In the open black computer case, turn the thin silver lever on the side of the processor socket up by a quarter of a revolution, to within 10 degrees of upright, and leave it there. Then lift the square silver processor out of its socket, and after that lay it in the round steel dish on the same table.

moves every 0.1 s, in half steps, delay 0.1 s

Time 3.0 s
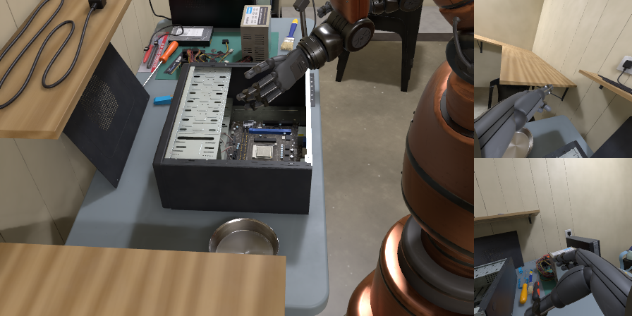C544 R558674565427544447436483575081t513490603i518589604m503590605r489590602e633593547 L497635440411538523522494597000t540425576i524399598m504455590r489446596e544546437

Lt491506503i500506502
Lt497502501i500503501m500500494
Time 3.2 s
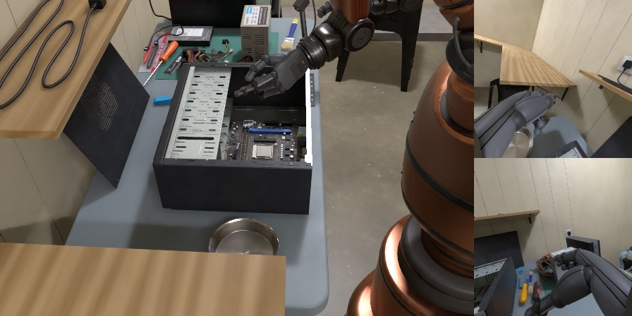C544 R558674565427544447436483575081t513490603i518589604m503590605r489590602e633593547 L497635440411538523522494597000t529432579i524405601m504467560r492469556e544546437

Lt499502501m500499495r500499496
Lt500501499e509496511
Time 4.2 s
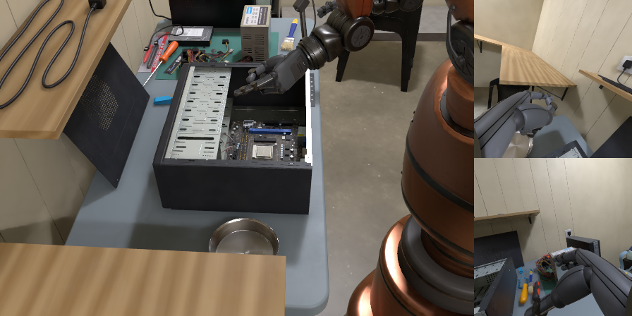C544 R558674565427544447436483575081t513490603i518589604m503590605r489590602e633593547 L497635440410538523522494597000t528434579i524407602m504466554r492468549e560545457

Le555516561
Le556522563
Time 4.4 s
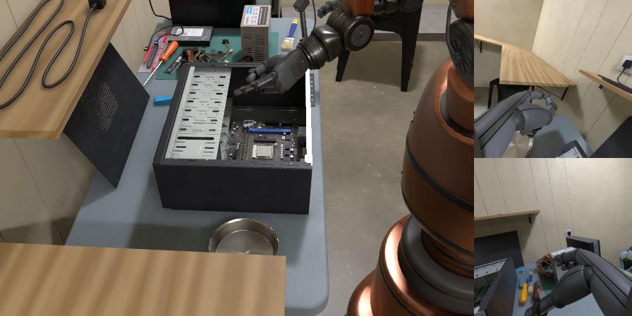C544 R558674565427544447436483575081t513490603i518589604m503590605r489590602e633593547 L497636440410538523522494597000t528434579i524407602m504466554r492468549e566546464

Le559528563
Le559536560
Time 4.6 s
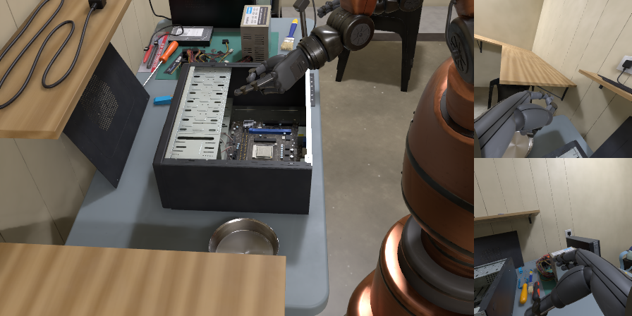C544 R558674565427544447436483575081t513490603i518589604m503590605r489590602e633593547 L497635440410538522522494597000t528434579i524407602m504466554r492468549e572549471

Le561542559
Le560548555
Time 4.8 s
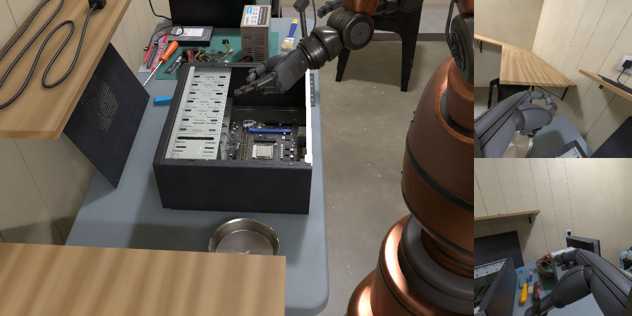C544 R558674565427544447436483575081t513490603i518589604m503590605r489590602e633593547 L497635440410538522522494597000t528434579i524407602m504466554r492468549e578554477

Le558554551
L500502500e553556545
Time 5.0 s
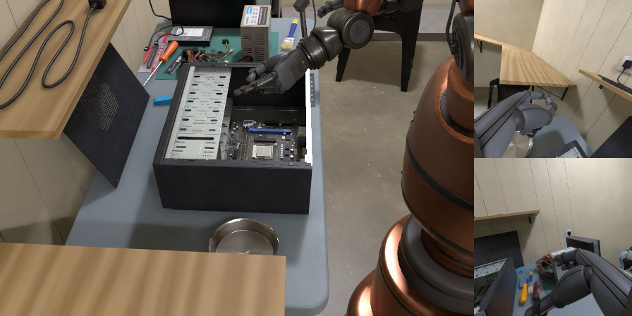C544 R558674565427544447436483575081t513490603i518589604m503590605r489590602e633593547 L497635440410538522522494597000t528434579i524407602m504466554r492468549e585560483

L500510513499500493500e541540529
L496520528501502484500e529522515
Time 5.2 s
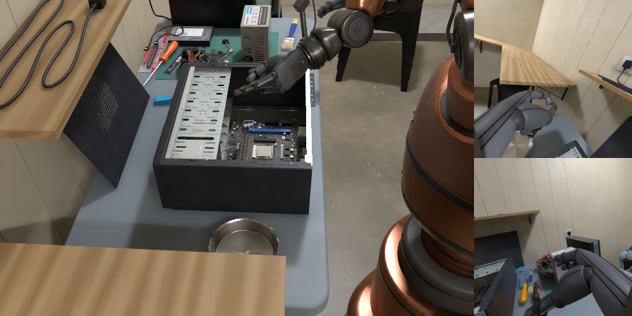C544 R558674565427544447436483575081t513490603i518589604m503590605r489590602e633593547 L497636441411539522522494597000t528434579i524407602m504466554r492468549e589564486

L496532546500502474500e530520512
L494544558498500468500
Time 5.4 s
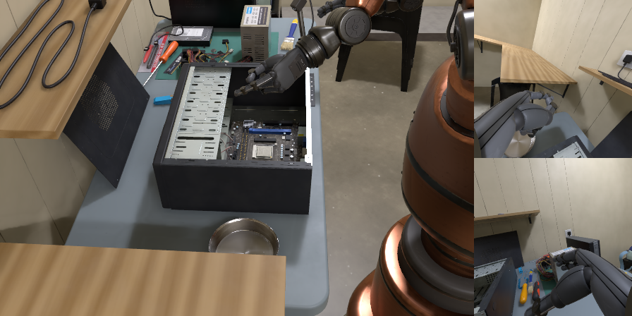C544 R558674565427544447436483575081t513490603i518589604m503590605r489590602e633593547 L497638443413543523522493597000t528434579i524407602m504466554r492468549e591565487

L497550568499502466500
L498552570499502463500
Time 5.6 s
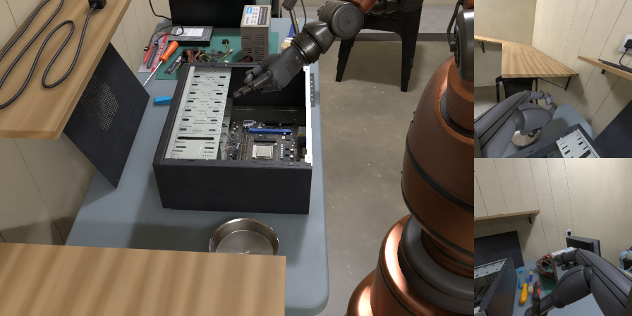C544 R558674565427544447436483575081t513490603i518589604m503590605r489590602e633593547 L497644451420556523521490597000t528434579i524407602m504466554r492468549e597574491

L502554567499502463500
L506556566499502463500
